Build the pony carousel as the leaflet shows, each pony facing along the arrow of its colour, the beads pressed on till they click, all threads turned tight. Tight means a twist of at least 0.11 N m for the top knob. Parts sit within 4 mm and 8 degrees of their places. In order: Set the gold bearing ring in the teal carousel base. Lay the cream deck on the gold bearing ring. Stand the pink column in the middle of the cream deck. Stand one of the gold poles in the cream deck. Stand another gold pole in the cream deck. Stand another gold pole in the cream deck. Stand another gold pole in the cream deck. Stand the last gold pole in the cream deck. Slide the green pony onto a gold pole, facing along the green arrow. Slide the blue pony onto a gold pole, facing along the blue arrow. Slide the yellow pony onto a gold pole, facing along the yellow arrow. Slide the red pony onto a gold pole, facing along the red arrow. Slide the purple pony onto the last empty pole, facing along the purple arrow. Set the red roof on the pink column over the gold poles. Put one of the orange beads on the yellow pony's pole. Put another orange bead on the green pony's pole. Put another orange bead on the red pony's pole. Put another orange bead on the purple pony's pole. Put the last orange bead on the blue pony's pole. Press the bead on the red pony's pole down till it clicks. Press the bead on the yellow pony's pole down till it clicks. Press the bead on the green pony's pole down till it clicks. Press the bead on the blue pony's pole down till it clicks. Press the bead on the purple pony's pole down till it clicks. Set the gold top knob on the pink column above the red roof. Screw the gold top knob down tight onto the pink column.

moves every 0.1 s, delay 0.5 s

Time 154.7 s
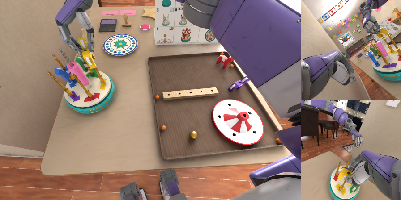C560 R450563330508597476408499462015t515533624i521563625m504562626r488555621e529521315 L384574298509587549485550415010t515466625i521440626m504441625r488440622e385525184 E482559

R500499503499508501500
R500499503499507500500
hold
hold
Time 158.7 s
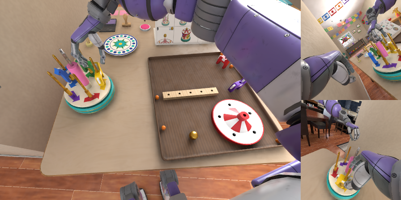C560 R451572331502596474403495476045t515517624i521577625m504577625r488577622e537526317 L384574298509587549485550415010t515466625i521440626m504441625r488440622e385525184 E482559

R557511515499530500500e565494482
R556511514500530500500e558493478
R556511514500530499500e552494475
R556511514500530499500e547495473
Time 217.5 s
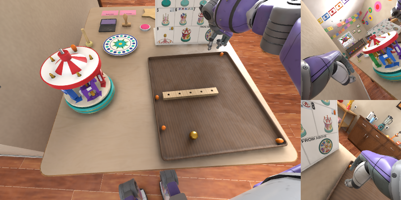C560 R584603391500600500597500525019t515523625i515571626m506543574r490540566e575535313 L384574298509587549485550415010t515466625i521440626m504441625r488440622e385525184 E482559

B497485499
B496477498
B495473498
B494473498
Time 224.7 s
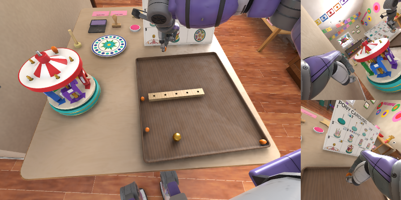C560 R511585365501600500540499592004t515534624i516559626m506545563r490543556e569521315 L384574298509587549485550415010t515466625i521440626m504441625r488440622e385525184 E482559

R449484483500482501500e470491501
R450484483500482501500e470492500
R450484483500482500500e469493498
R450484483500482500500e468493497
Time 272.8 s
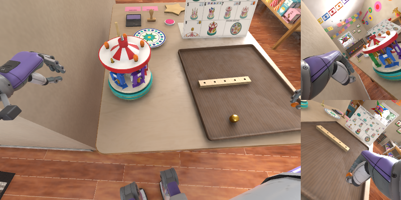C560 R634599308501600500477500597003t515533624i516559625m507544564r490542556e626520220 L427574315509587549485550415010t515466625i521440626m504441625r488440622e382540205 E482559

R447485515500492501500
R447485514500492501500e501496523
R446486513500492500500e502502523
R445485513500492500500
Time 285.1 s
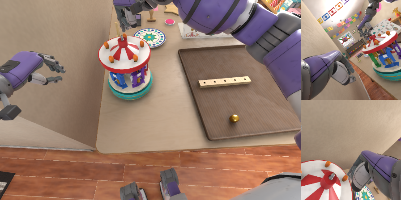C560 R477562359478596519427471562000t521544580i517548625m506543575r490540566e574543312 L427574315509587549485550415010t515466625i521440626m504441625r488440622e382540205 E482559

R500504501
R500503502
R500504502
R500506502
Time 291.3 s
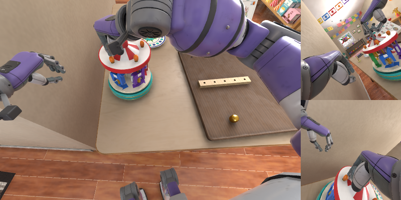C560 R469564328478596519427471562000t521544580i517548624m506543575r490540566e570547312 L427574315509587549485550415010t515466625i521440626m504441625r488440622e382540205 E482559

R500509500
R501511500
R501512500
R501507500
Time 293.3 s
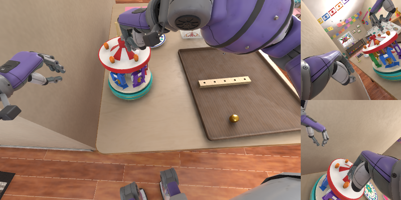C560 R488561330478596519428471562000t521544580i517548625m506543575r490540566e590543305 L427574315509587549485550415010t515466625i521440626m504441625r488440622e382540205 E482559

R500505499
R501506499
R501505500
R501504499
R501503499
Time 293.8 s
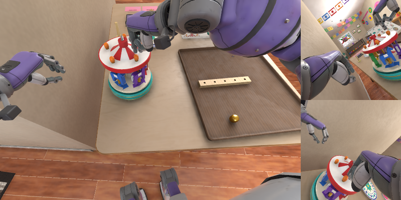C560 R490562330478596519427471562000t521544580i517548625m506543575r490540566e591543304 L427574315509587549485550415010t515466625i521440626m504441625r488440622e382540205 E482559

R501504499
R501506499
R501508499
R501509500
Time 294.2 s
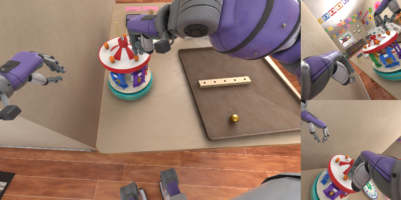C560 R490564330478596519427471562000t521544580i517548625m506543575r490540566e592544303 L427574315509587549485550415010t515466625i521440626m504441625r488440622e382540205 E482559

R500511500
R500512500
R500506499
R501502500i500498499
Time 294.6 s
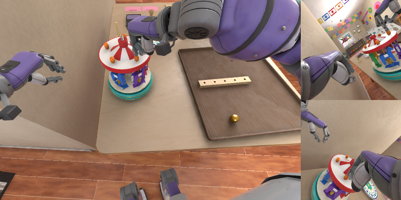C560 R490565330477595520428470562000t521544580i517548625m506543575r490540566e592545303 L427574315509587549485550415010t515466625i521440626m504441625r488440622e382540205 E482559

R499497501e499494503
R499493502i501497499
R499489501i500501500
R499488500i500500501
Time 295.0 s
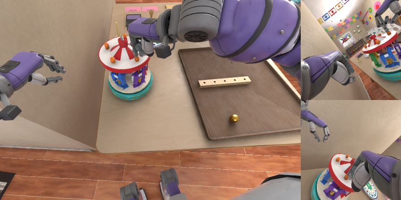C560 R490566330477595520428469562000t521544580i517549625m506543575r490540566e593545303 L427574315509587549485550415010t515466625i521440626m504441625r488440622e382540205 E482559

R499492500i500499500
Ri500499500
hold
Ri500501500
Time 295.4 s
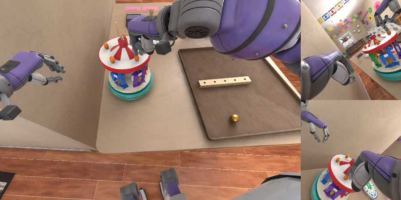C560 R490563330478596519428471562000t521544580i518547624m506543575r490540566e592543303 L427574315509587549485550415010t515466625i521440626m504441625r488440622e382540205 E482559

hold
R500498501
R500491501
R500486500i500502501
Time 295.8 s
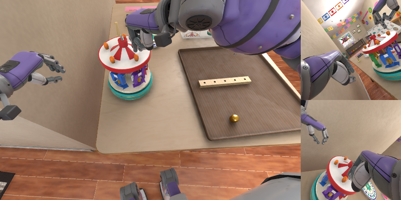C560 R490561330478596519427471562000t521544580i517547624m506543575r490540566e591542304 L427574315509587549485550415010t515466625i521440626m504441625r488440622e382540205 E482559

R500490500
hold
Ri499501500
hold
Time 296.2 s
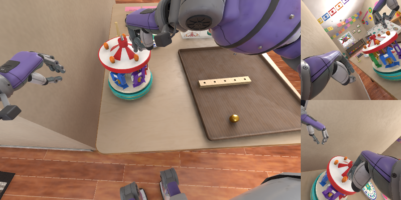C560 R490560330478596519427471562000t521544580i518546624m506543575r490540566e591541304 L427574315509587549485550415010t515466625i521440626m504441625r488440622e382540205 E482559

Ri499502501
Rt499501509i499514504m500500506
Rt497489533i499532505m499505525
Rt495462542i504545501m499529544
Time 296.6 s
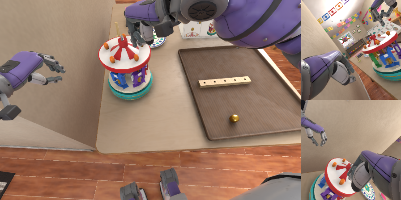C560 R490557330478596519427471562000t521544580i518548625m506543575r490540566e591540305 L427574315509587549485550415010t515466625i521440626m504441625r488440622e382540205 E482559

Rt495445530i506542497m497552541
Rt498460511i506526496m500549522
Rt499479499i504515496m503535505
R500499500t499492498m502517500
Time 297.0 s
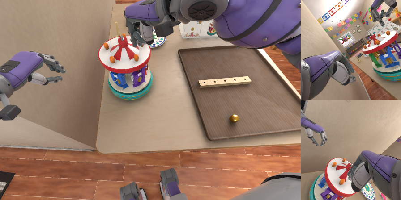C560 R490557330478596519427471562000t521545587i516556627m506543579r490540566e591540305 L427574315509587549485550415010t515466625i521440626m504441625r488440622e382540205 E482559

hold
hold
R497498502499497499500t500508501i500498500m501497500
R495496505498494498500t500514501i500492500m501491500
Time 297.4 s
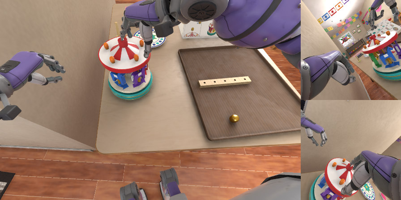C560 R490557330478596519427471562090t516494625i522602626m504595626r490540566e591540305 L427574315509587549485550415010t515466625i521440626m504441625r488440622e382540205 E482559

R492494509497491496500t500516501i500491500m500488500
R491494511496489495500t500513500i500493499m500488500
R490494512496488494500t500513500i501492499m500488500
R489495512496487494500t500507500i500490500m500488500
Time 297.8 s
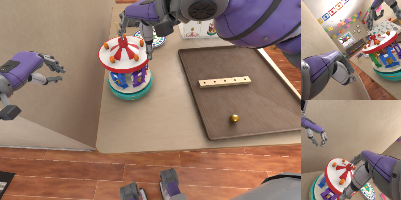C560 R490557330478596519427471562096t515489623i523603625m506606625r490540566e590540305 L427574315509587549485550415010t515466625i521440626m504441625r488440622e382540205 E482559

R489496512497487494500t500506500i500489500m500489500
R488497512497487493500t500505500i499500500m500500499r500500499
R488498512497487493500t500501500i500499500m500499500
R488498511497487493500t500499500i500499500m500499500
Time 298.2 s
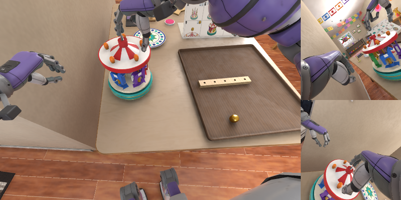C560 R486554333482598511418479553070t515507624i523592626m506592625r490540566e585537309 L427574315509587549485550415010t515466625i521440626m504441625r488440622e382540205 E482559

R489500510498488494500t500502500i500495500m500495500
R490501509499489494500t500500501i500499500m500498500r500500501
R494508507499492496500t500502500i500499500
R497513504500496498500t500499500i501499500m500499500
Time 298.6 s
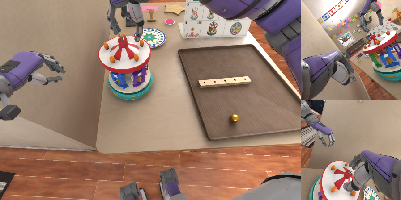C560 R482553338490599504408489537053t515516624i523583626m506583625r490541566e575535313 L427574315509587549485550415010t515466625i521440626m504441625r488440622e382540205 E482559

R499511501
Ri500499500
hold
hold
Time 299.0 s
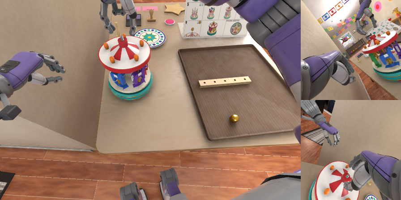C560 R478553342499600500402499521050t515516625i523580626m506580625r490540566e567533316 L427574315509587549485550415010t515466625i521440626m504441625r488440622e382540205 E482559

R500504501t500505500i500495500m500495500
R500509500e503502499
R500511500t500505500i500494500m500495500e503502499
R500510500t500504500i500494500m500495500
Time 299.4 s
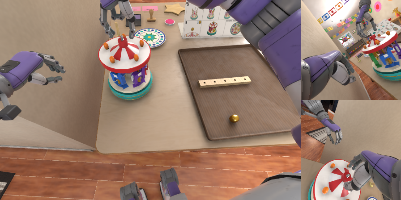C560 R477557342500600500402500519049t515515625i524579626m506579625r490540566e566534316 L427574315509587549485550415010t515466625i521440626m504441625r488440622e382540205 E482559

R500509500t500504500i500494500m500495500
R500506500t500504500i500494500m500495500
R500503500t500505500i500494500m500495500
Rt500505500i500494500m500495500
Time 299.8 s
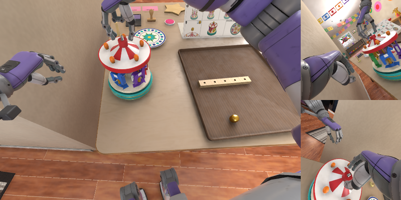C560 R477559342500600500402500519040t515520625i524574626m506574625r490540566e567535315 L427574315509587549485550415010t515466625i521440626m504441625r488440622e382540205 E482559

Rt500505500i500499500m500498500
Rt500506499i499496499m500498499r500500499
Rt501515496i499491497m500494497r500500497
Rt502523492i498487495m499489495
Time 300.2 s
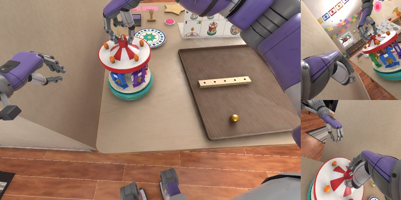C560 R477562342500600500402500519028t515524625i524567626m506568625r490540566e567536315 L427574315509587549485550415010t515466625i521440626m504441625r488440622e382540205 E482559

R500498500t502523492i498486496m499488496r500500497
R500496500t502524492i498486496m500488496r500500497
R500493501r500500497
R500493500r500500497
Rr500500497
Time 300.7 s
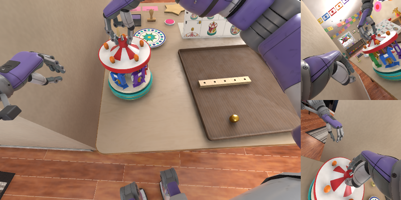C560 R477562342500600500402500519024t515527624i524565625m506566625r490541564e567537315 L427574315509587549485550415010t515466625i521440626m504441625r488440622e382540205 E482559

hold
Rr500501497
R500498500
hold
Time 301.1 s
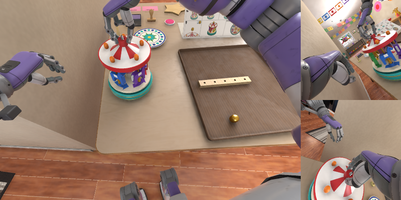C560 R477561342500600500402500519023t515527624i525565626m507566625r490541560e567536315 L427574315509587549485550415010t515466625i521440626m504441625r488440622e382540205 E482559

R500500500t503524492r500501499
R500503500
R500505500
R500504500
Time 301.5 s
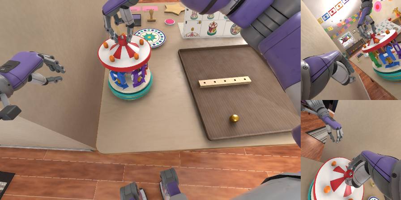C560 R477560342500600500402500519023t515527624i525565626m507566625r490541557e567536315 L427574315509587549485550415010t515466625i521440626m504441625r488440622e382540205 E482559

hold
hold
hold
Rt502518495i498489497m499491497r500501500
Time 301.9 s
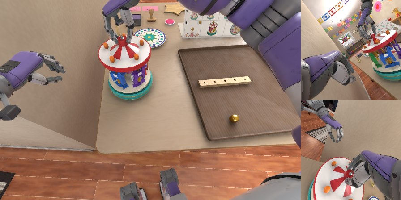C560 R477562343500600500402500519023t515527624i525565626m507566625r490542556e567536315 L427574315509587549485550415010t515466625i521440626m504441625r488440622e382540205 E482559

R501499500t501506499i499496499m500497499r500501500
Rt500499500i500501500m500501500r500499500
R500499500t500499500i500501500r500499500
R500499500t500499500i500502500m500502500
Rt500498500i500502500m500502500
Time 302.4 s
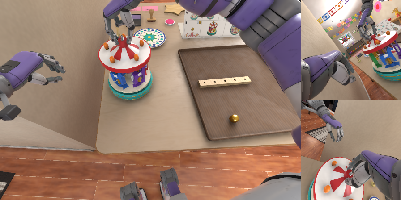C560 R477562343500600500402500519023t515527624i525565626m506566625r490542556e567537315 L427574315509587549485550415010t515466625i521440626m504441625r488440622e382540205 E482559

Rt500495500i500506500m500506500r500500502
Rt500490500i499511500m500510500r500499505
Rr500498506
Rt499495500r500498506
